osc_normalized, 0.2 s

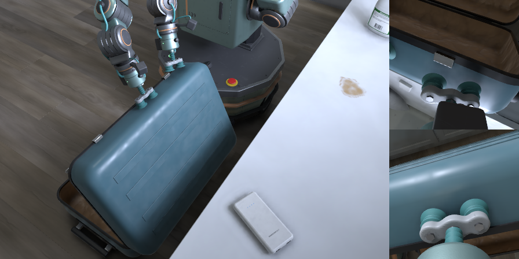R 594 93 473, 0 43 -90, 100 -1 0, 0. L 448 87 487, 30 41 -86, -95 14 -27, 40. Camera 1070 583 1145, -53 -36 -77, -56 83 -1

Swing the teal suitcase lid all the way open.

[0.000, 0.000, 0.000, 0.000, 0.000, 0.000, 1.00, -0.002, 0.004, -0.010, 0.000, 0.000, 0.000, 1.00]
